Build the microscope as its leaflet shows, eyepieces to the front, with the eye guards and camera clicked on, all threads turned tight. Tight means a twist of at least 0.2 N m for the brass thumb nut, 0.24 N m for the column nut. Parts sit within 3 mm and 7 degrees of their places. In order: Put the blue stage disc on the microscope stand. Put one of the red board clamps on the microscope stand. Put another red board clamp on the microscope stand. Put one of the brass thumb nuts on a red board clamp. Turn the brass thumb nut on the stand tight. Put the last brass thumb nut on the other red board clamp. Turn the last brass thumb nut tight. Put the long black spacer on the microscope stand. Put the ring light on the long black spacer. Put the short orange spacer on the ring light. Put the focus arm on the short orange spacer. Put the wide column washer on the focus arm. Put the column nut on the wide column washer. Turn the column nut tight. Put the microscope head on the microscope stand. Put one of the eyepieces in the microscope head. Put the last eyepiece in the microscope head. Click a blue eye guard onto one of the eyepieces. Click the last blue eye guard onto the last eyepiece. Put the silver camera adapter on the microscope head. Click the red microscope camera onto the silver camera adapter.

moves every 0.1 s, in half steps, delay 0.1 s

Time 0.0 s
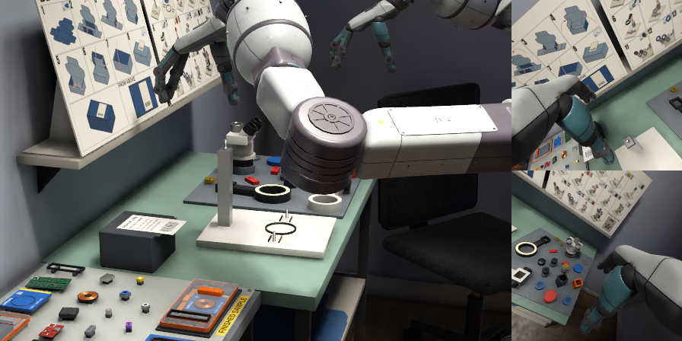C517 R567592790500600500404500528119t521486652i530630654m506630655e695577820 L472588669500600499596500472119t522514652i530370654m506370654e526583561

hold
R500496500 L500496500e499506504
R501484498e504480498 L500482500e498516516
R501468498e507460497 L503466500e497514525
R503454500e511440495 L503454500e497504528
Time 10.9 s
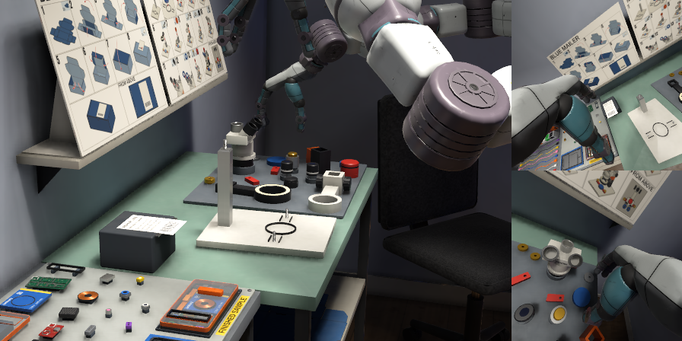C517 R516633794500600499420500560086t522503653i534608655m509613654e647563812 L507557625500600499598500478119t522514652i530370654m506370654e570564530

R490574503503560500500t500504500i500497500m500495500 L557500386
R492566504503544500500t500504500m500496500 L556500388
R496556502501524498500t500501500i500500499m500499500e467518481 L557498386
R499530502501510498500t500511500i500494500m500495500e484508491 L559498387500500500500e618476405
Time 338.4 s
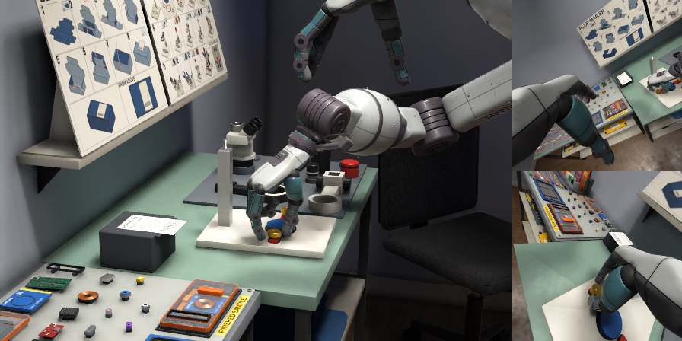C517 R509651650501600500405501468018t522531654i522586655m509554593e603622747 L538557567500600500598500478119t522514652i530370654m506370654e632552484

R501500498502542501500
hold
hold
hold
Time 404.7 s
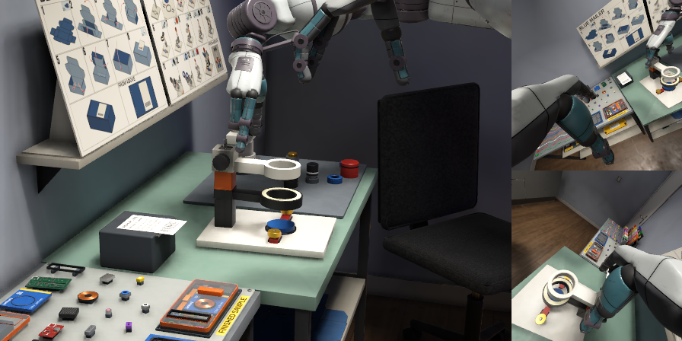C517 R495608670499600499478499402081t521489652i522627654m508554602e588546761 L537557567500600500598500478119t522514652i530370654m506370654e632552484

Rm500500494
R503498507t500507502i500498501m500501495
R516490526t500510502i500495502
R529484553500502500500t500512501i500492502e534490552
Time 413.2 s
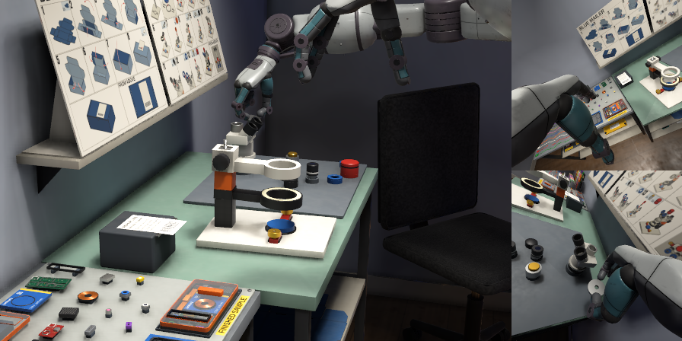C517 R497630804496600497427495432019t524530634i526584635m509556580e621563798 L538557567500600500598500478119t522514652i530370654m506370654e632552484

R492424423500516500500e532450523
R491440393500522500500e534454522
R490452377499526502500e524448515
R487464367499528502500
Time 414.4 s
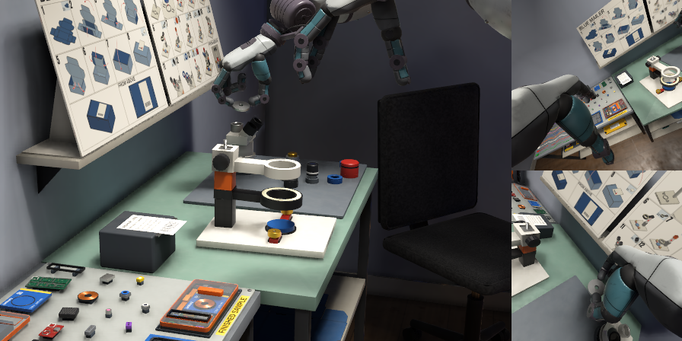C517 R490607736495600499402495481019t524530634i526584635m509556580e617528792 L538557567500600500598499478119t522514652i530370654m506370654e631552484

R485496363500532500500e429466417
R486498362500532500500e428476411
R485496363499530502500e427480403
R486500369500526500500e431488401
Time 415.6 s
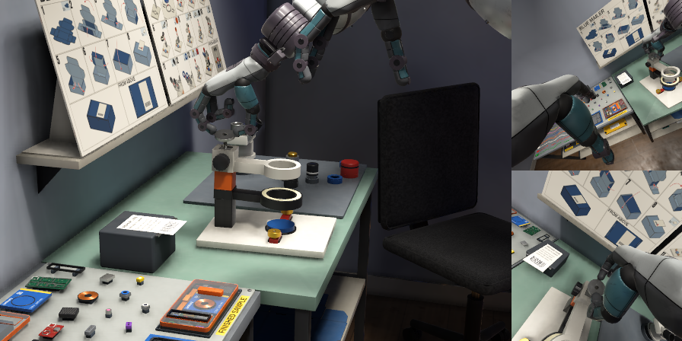C517 R483609674496600501402496522019t524530634i526584635m509556580e587520749 L538557567500600500598500478119t522514652i530370654m506370654e632552484

hold
hold
R500502500
R501508498
R501512498t501509497m500500499
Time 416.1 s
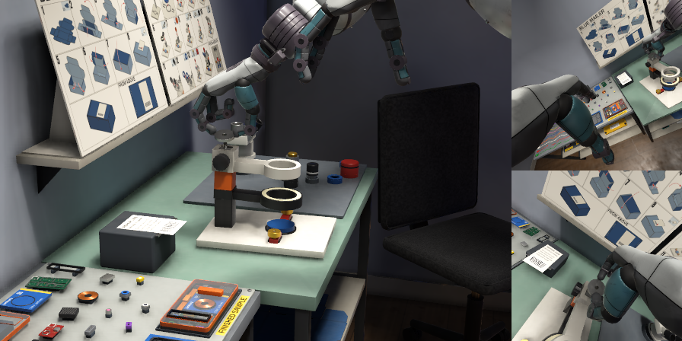C517 R483609674495600500402495522019t524530634i526584635m509556580e587520749 L538557567500600500598500478119t522514652i530370654m506370654e632552484

R501512498
R500512500
R502514501
R500514500
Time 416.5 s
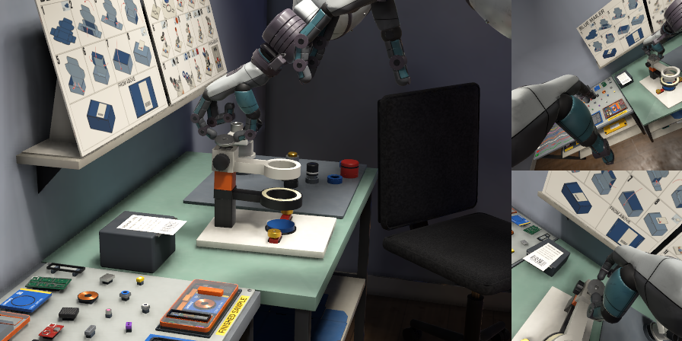C517 R483611674495600500402495522019t524530634i526584635m509556579e586522749 L538557567500600500598500478119t522514652i530370654m506370654e632552484

R500512500
R500512500
R500512500
R500510500
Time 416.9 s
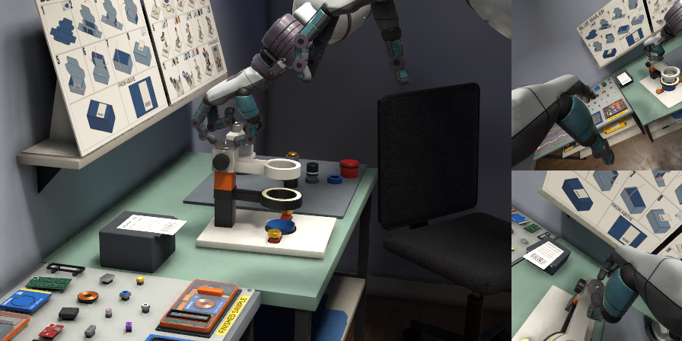C517 R483614674495600500402495522019t524530634i526584635m509556579e586523749 L538557567500600500598500478119t522514652i530370654m506370654e632552484

hold
R500500500
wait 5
R498498499t501506498i501494498
Rt500501500i500498500
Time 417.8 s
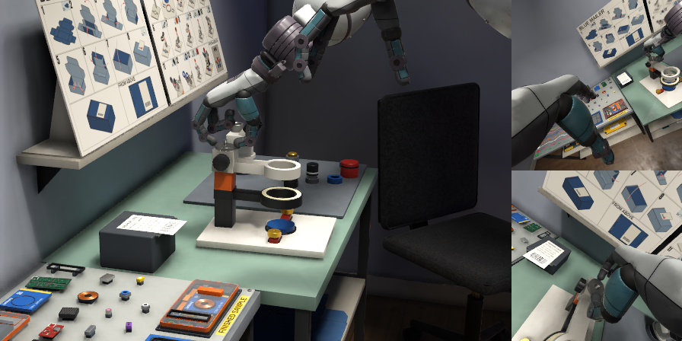C517 R483615674495600500402495522019t524530634i526584635m509556579e586524749 L538557567500600500598500478119t522514652i530370654m506370654e632552484

R500496500t500499500i500501500
R500494500
R500490500t500498500i500502500
R500486500t500496500i499505500m500499505
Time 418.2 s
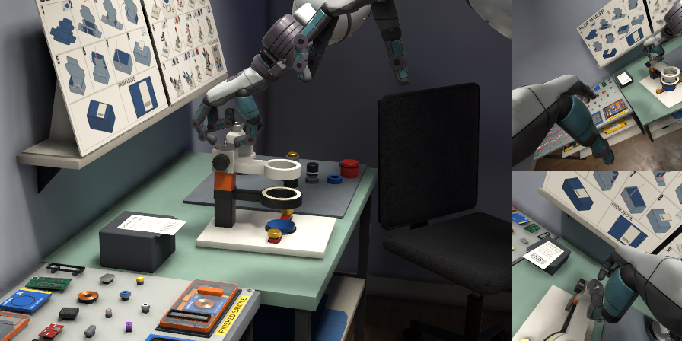C517 R483614674495600500402495522021t524529634i526585635m509556579e586523749 L538557567500600500598500478119t522514652i530370654m506370654e632552484

R500478500t500494501i499507500m500500507
R500474500t499493504i498508503m500500507
R500482500t499496503m500500507
Rm500499506
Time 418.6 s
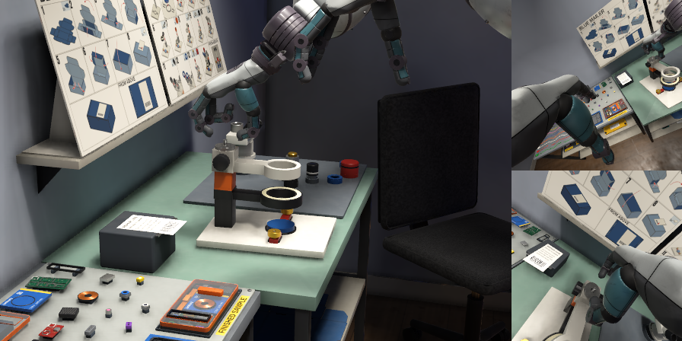C517 R483609674495600500402495522032t524522636i524593638m509555586e587522750 L538557567500600500598500478119t522514652i530370654m506370654e632552484

Ri500501501m500499505
hold
hold
Rt501497504i499504505
Rt501488512i498515513
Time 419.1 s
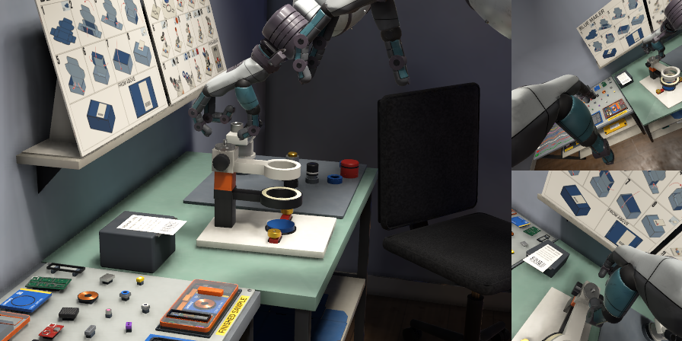C517 R483609674495600500402495522033t523521637i524595639m509554592e587522750 L537557567500600500598500478119t522514652i530370654m506370654e632552484

Rt501476515i498526514
Rt499473510i500523508
Rt498480503
Ri500507498
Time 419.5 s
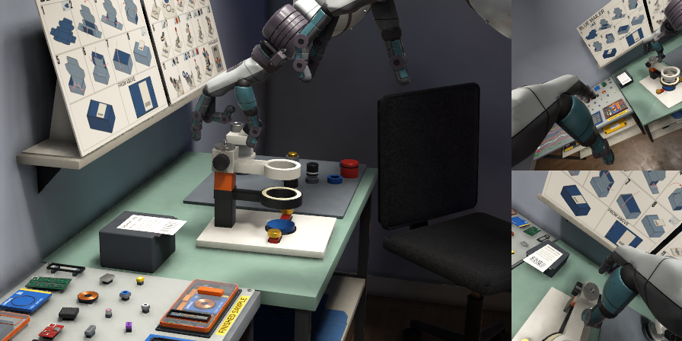C517 R483609674495600500402495522070t524498653i521623654m509554592e587522750 L538557567500600500598500478119t522514652i530370654m506370654e632552484

Rt499495499
Rt499498499
hold
hold
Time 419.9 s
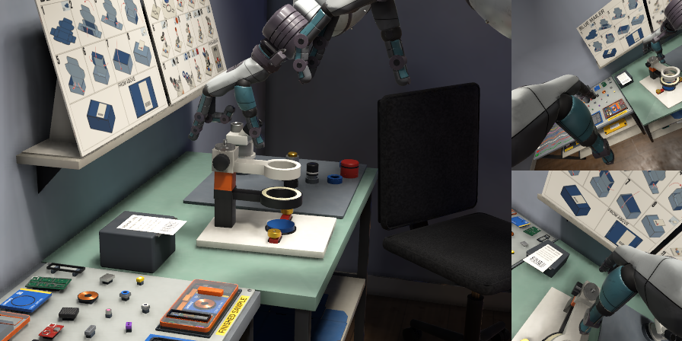C517 R483609674495600500402495522083t522486652i522625654m509554592e587522750 L538557567500600500598500478119t522514652i530370654m506370654e632552484

R509498519t500505502i500497501
R521496540501498498500t500508502i500493501e520490534
R531504559t500511501i500491500e530490551
R537514571t500511500i500490499e536498563
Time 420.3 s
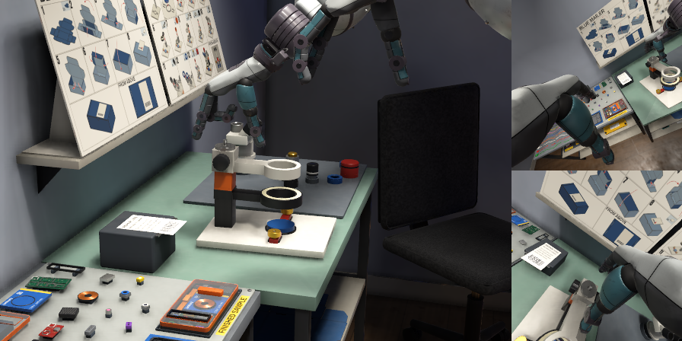C517 R485609677495600501402495521077t521490653i522621655m509554592e589521753 L537557567500600500598500478119t522514652i530370654m506370654e632552484

R544530586498498499500i500491499e544508576
R547536596500496497500i500491500e552512585
R551544603500496497500t500502498i500491500e557516585
R553546605500494497500t500505500i500490500e561520586
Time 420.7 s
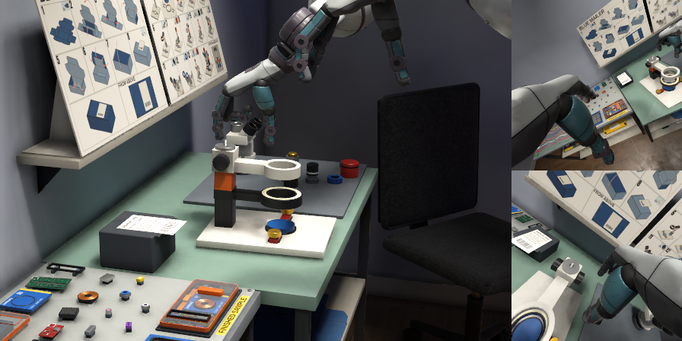C517 R494614694496600501402496519058t522502654i522608654m509554592e597522768 L538557567500600500598500478119t522514652i530370654m506370654e632552484

R554550606498494496500t500509500i500489500e565524584
R554550606t500511500i500489500e567522578
R554554603500496497500t500511500i500495500
R554554600501494496500t500511500i500496500e573554577
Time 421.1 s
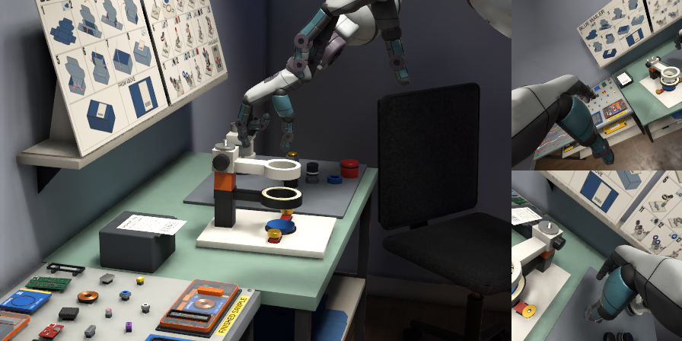C517 R505624715497600500401497516043t522511653i522595655m509554592e610526785 L538557567500600500598500478119t522514652i530370654m506370654e632552484

R550556598t500510500i500498500e575562574 Le497502500
R547558596500496497500t500501500i500495500e572552564
R539550582t500499500i500499500e559528545 Le503494500
R537552569500498497500t500501500e546526536
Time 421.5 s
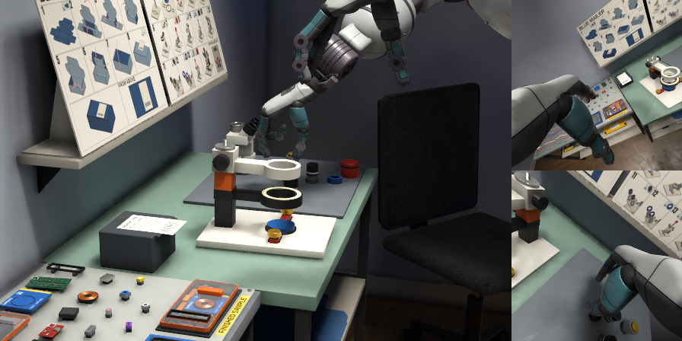C517 R515635736499600500401499513030t522522653i522591655m509554592e625536799 L537556567500600500598500478119t522514652i530370654m506370654e632551484

R526550543i500499500e533540526 Le497506500
R512540528t500508499i501493499m500500498e522548518
R506528512t500503500i500501500m500500501
Rm500500501
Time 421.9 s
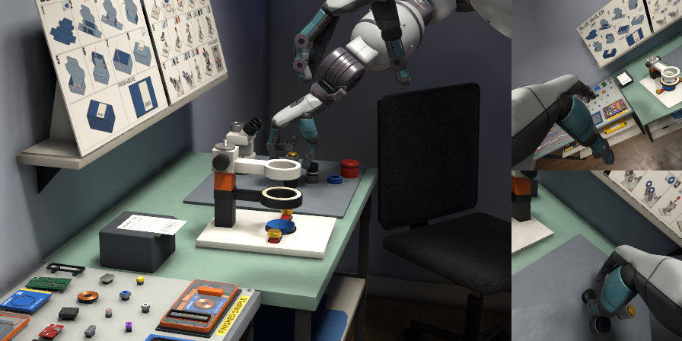C517 R520645746500600500401500512027t522524653i522588654m509554592e632544805 L538557567500600500598500479119t522514652i530370654m506370654e632552484

R498496499
hold
R501504498
R500520500
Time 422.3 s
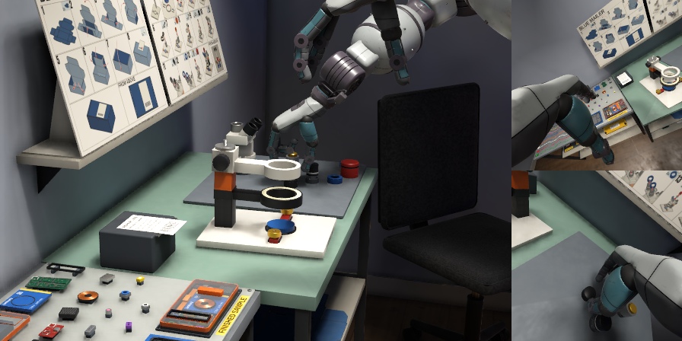C517 R521646747500600500401500512027t521525653i522591655m509554593e633545806 L538557567500600500598500478119t522514652i530370654m506370654e631553484

R500538500499500502500
R500544500
R500536500
R500522500
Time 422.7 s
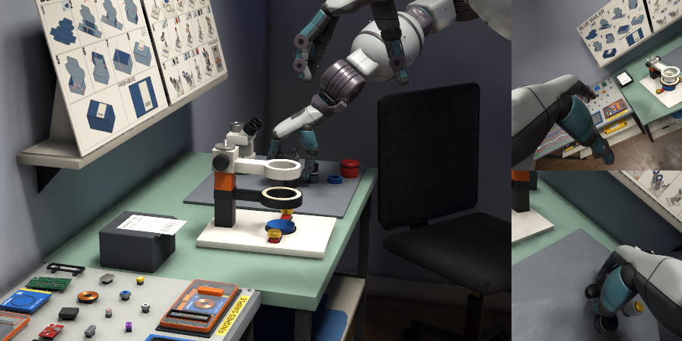C517 R521652747500600499401500512027t521525653i522591655m509554593e632549805 L537557567500600500598500478119t522514652i530370654m506370654e631553484

hold
hold
hold
Rt500502500i500499500
Rt500505500i500495500
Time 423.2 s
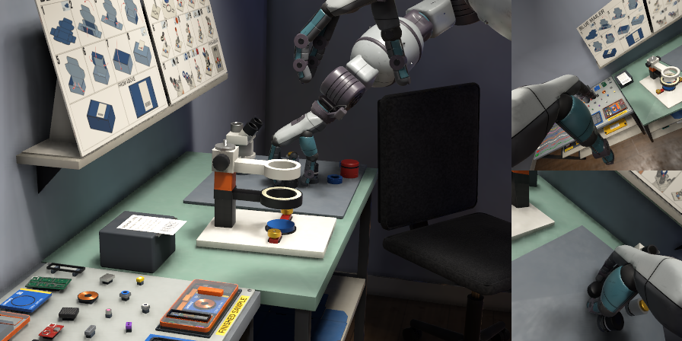C517 R521655747499600499401499512027t521525653i522591655m509554593e632551805 L538557567500600500598500478119t522514652i530370654m506370654e631553484

Rt500505500
Rt500505500i501495500
Rt500504500i501495500
Rt500504500
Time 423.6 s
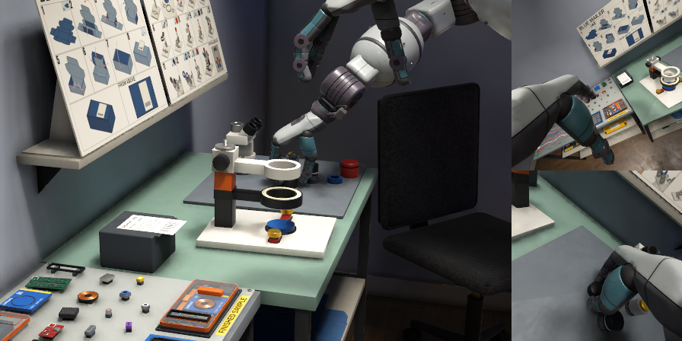C517 R521655747499600499401499512019t522531653i523585655m509554593e632551805 L538557567500600500598500478119t522514652i530370654m506370654e631553484

Rt500504500i500496500
Rt500501500i500499500
Rt500503499i500496499m500500499
Rt500507498i501492498m500499496
Rt500509498i501491498
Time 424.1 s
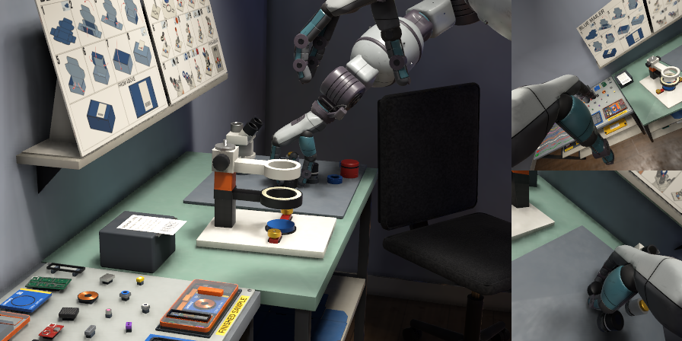C517 R521655747499600499401499512016t522532653i523583655m509554593e632551805 L538557567500600500598500478119t522514652i530370654m506370654e631553484

Rt500509498i501491498m500500496
Rm500500496
Rm500500496
Rm500500496
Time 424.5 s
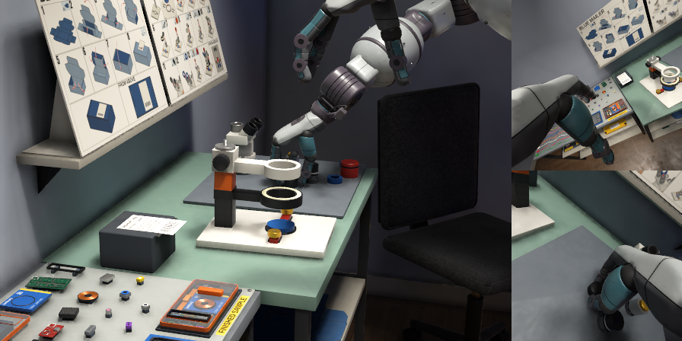C517 R521655747499600499401499512014t521533653i523582655m509554587e632551805 L538557567500600500598500478119t522514652i530370654m506370654e631553484

R500498500
R500486497m500500496e498486499
R497472493 Le504494498
R490456480500494500500m500501497
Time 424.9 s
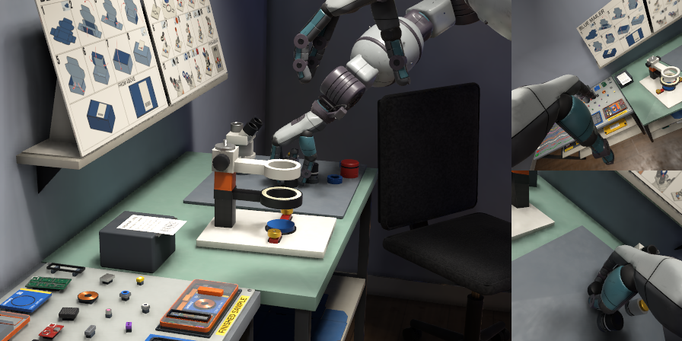C517 R521654747499600499401499512014t521533653i523582655m509554583e632550805 L537557567500600500598500478119t522514652i530370654m506370654e631553484

R480446466500490500500
R475442450501484498500
R467430437501480498500m500501499
R459420424500472500500
